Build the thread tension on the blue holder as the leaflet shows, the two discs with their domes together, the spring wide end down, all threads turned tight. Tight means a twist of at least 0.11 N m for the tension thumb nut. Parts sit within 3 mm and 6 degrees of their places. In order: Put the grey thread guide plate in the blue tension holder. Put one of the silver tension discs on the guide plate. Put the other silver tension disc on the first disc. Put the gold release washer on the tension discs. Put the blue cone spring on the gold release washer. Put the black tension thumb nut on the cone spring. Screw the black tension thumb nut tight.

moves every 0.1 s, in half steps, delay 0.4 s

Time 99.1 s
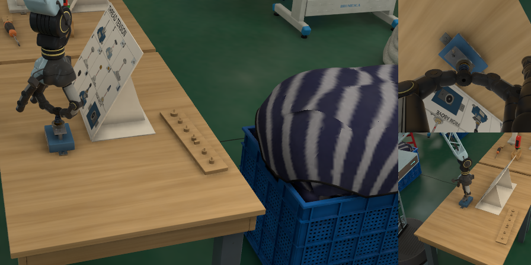C530 R414711630500600501421500561021t500476657i530606671m500520660r470608670e389540582

R500500500498596500500t500501499i500499500m500498499r500501500
R500500500500596500500t500499500i500502499m500501500
R500500500500598500500
R500500500500584500500t500499500m500501500
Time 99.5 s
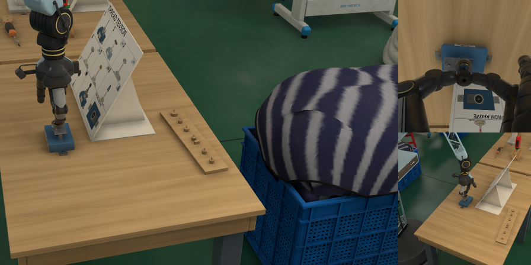C530 R414711630500600500472499596021t500476657i530601674m500520660r470606671e384539587

R500500502500516500500t500499500
R500500500500444500500t500497500m500503500
R500500498500408500500t500495501m500504500
R500500500500400500500t500494501
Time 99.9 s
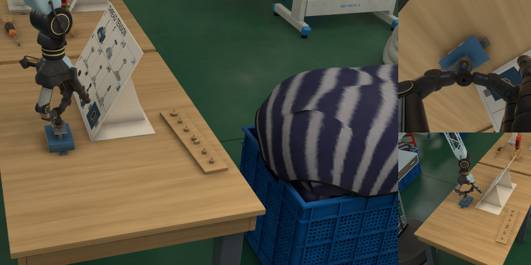C530 R414711630500600500551500586024t500474657i530601674m500522660r470607671e376538596

R500500500500400500500t500498500i500508495m500503500r500507495
R500500498500402500500i500515490r500506496e523504470
R500500498500402498500i500516489r500513490
R498498502500402498500t500501500i500515490r500510492
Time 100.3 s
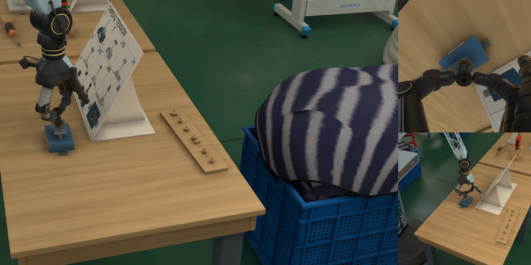C530 R414711630500600500524500597028t500472657i530601674m500524660r470606672e379538592

R498498500500402500500i500510492
R500500498500404500500i500507494r500506495
R500502498500404500500
R500500500500404500500
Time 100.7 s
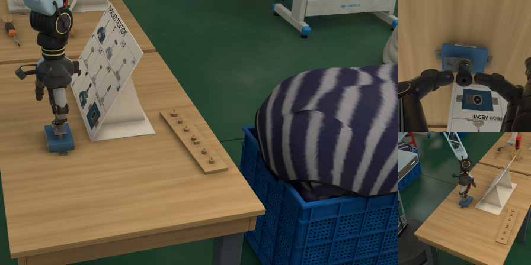C530 R414711630500600500452500588034t500470657i530613666m500527660r470611668e385539586

R500500498500404500500i500501499
R500500498500404500500t500502500m500498500r500510492
R500500500500402500500t500505500m500495500
R500500500502410500500t500509500m500495500
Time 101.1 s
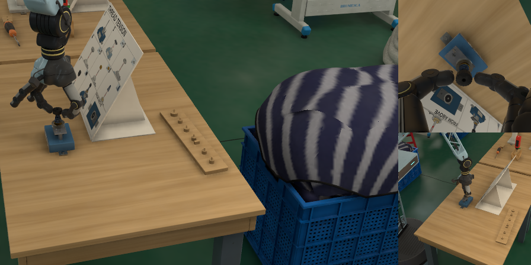C530 R414711630500600500403500525033t500470658i530624657m500527660r470615665e394542576

R500500498502444500500t500504500m500495500
R500502498500480500500t500499500m500495500
Rm500498499
Rt500501498i500497503m500495497r500499500
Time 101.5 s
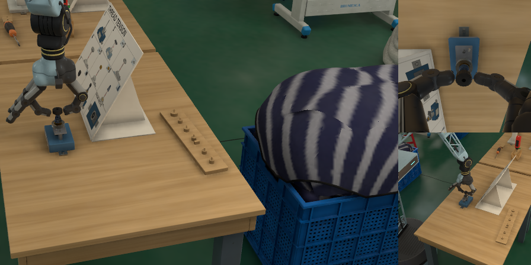C530 R414711630500600500411500455028t500473658i530624657m500524660r470621660e401546567

R500500500500508500500t500505498i500494505m500493496r500496504
R500500502500540500500t500504498i500492506m500495497r500492506
R500498502500576500500t500502499i500492506m500496498r500492506
R500498502500596500500t500501500i500492506m500497499r500493505
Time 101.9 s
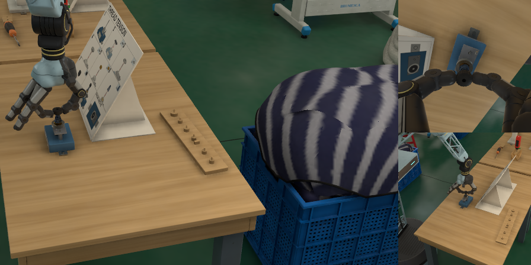C530 R414711629500600500419500441024t500474658i530624657m500521660r470623659e403546566

R500500502500598500500i500492505m500496499r500492505
R500498502500598500500t500503499i500492505m500495498r500492505
R500498500500598500500i500492505m500494498r500492505
R500500500500598500500t500504498i500493504m500493497r500492504
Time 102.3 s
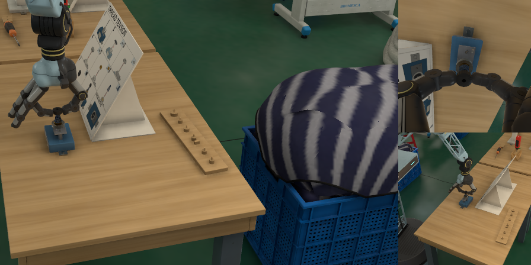C530 R414711630500600500403500475023t500475657i530616663m500521659r470614666e398544571

R500500500500596500500t500505498i500493504r500494503
R502500500500596502500i500493504r500495502
R502498500500598502500t500506498m500491496r500495502
R500498500500598500500i500495503r500495502
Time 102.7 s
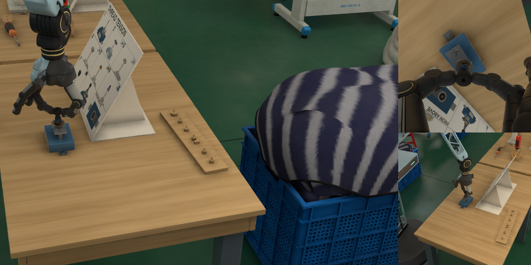C530 R414711630500600500411500546022t500475657i530606670m500520660r470605672e390540580

R500498500500596500500t500504498m500493497r500497501
R500500500500596500500t500501499i500501500m500498499r500501500
R500500500500598502500t500499500i500503498m500501500r500503499
R500498500500598502500
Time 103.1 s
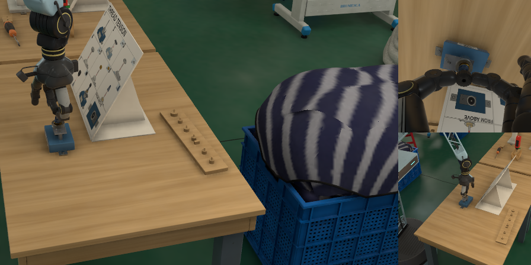C530 R414711630500600500456500590022t500475657i530600673m500520660r470598675e386539585

R500500500500584500500t500499500m500501500
R500500500498516500500t500499500
R498500500498442500500t500496500m500503500
R500500498500406500500t500495500m500504499
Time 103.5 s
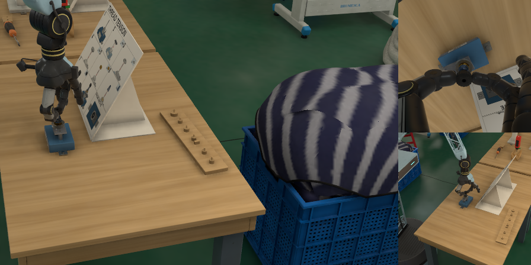C530 R414711630500600501535500594024t500474657i530599674m500521660r470598675e378538594

R500500500500400500500e527502469
R500500500500402500500t500499500i500510494m500503500r500512493
R500500500500402500500i500513492r500516490
R500500498500402500500t500501501i500519488r500518488
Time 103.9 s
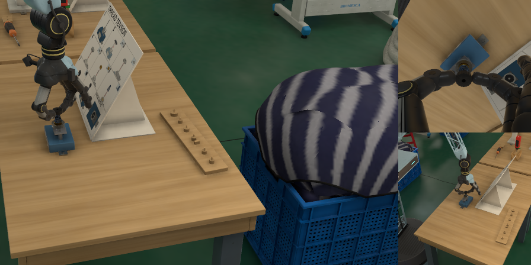C530 R414711630500600500532500595027t500472657i530600673m500523660r470598675e379538592

R500500500500402498500i500514491r500514490
R498500500502404500500i500511492r500510493
R498500498500404500500r500507494
R500500498500404500500i500503497r500504496
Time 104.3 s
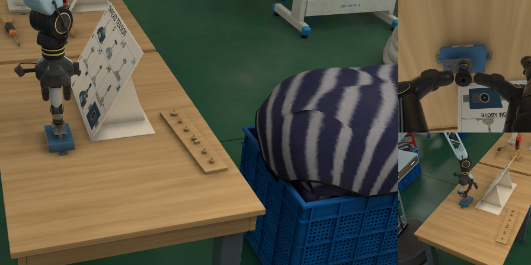C530 R414711630500600500469500595033t500470657i530607669m500526659r470607670e384539587

R500500502500404500500
R500500498500404500500i500501499
R500500498502402500500t500502500m500499501r500501499
R500500498500402500500t500505500m500495501r500501500
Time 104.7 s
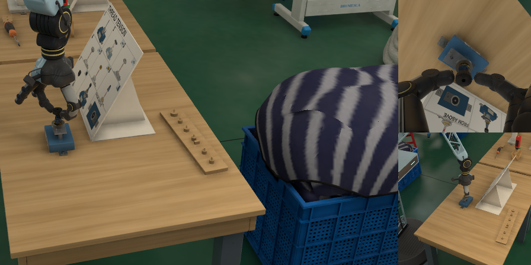C530 R414711629500600500409500542033t500471658i530623658m500527660r470622659e393541577

R502500500500410500500t500505500m500495500e528516467
R500500500500444500500t500504500m500495500
R498500500500480500500t500503500m500494500
Rt500499499m500498499
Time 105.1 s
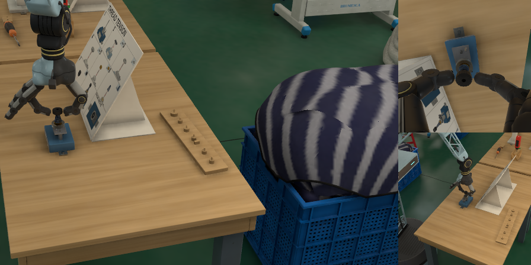C530 R414711630500600500404500471032t500471658i530624657m500526660r470624657e400545568

R500500500t500501498i500497503m500496497r500498502
R500500500502508500500t500504497i500493505m500493495r500494505
R500500500502540500500t500505497i500493506m500491495r500491508
R500498500500576500500t500506498i500492506m500491496r500492507
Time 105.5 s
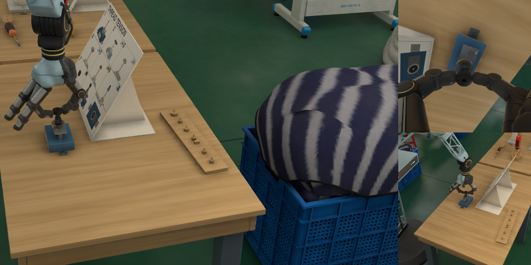C530 R414711630500600500420500441023t500475658i530624657m500521661r470625657e402546566

R500498502498596500500i500492506m500491497r500492506
R500498502500600500500i500492506r500492506
R500498502500598500500i500492505r500493505
R500500500500596500500i500492505
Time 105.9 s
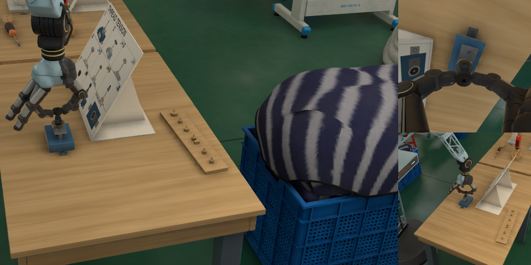C530 R414711629500600501409500457022t500475657i530618662m500520659r470619662e400544569

R500500500500598502500i500492505
R500498500500598502500i500492505
R500500500500596500500i500492504
R500500500500596500500i500493503m500491496
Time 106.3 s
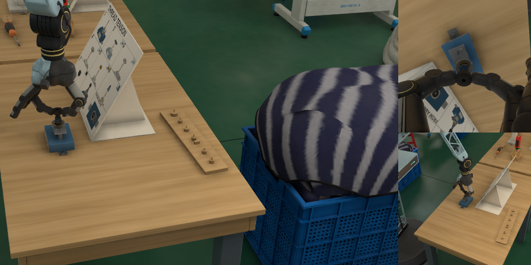C530 R414711630500600500402500520021t500475657i530610668m500520660r470609670e394542576

R500498500500598500500
R500498500500598500500t500504499i500498501m500493497r500501499
R500500500498596502500t500501500i500501500m500497499r500501500
R500500500500596502500t500499500i500503499m500501500
